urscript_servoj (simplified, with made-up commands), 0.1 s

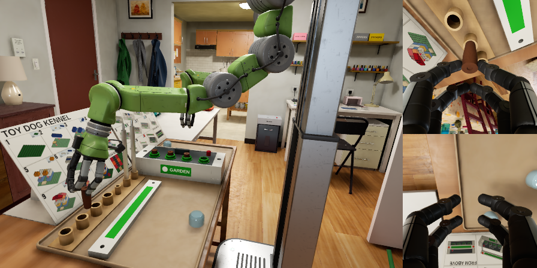R joints 12 -23 68 48 143 112 42, 458 -274 127, 0 0 -100, 0 100 0, 24, tips 18 -20 146, 18 20 147, -18 20 147, -18 -20 146. L joints 26 -5 48 50 12 -87 -29, 519 472 129, 20 34 -92, -86 51 0, 18, tips 19 16 146, 18 -17 146, -18 -7 143, -18 7 143. Torso joints 827. Base. Camera 82 923 453, 23 -93 -29, -97 -25 3
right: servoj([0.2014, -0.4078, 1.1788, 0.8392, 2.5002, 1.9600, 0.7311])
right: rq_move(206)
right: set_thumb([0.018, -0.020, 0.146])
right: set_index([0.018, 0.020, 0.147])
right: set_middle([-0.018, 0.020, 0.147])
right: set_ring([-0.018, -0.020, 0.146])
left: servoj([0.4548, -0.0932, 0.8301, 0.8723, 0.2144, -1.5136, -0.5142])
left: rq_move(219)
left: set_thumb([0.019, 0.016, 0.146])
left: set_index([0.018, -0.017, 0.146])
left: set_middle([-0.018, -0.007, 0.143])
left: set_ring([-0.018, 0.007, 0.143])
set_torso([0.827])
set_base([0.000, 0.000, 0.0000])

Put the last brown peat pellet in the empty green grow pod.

right: servoj([0.2019, -0.4087, 1.1794, 0.8399, 2.5005, 1.9599, 0.7307])
right: set_thumb([0.018, -0.019, 0.147])
right: set_index([0.018, 0.019, 0.147])
right: set_ring([-0.018, -0.019, 0.146])
left: servoj([0.4061, -0.2315, 0.8856, 1.0039, 0.2330, -1.5933, -0.4454])
left: rq_move(249)
left: set_thumb([0.019, 0.007, 0.142])
left: set_index([0.018, -0.003, 0.141])
left: set_middle([-0.018, -0.005, 0.142])
left: set_ring([-0.018, 0.006, 0.142])
set_base([0.000, 0.000, 0.0001])
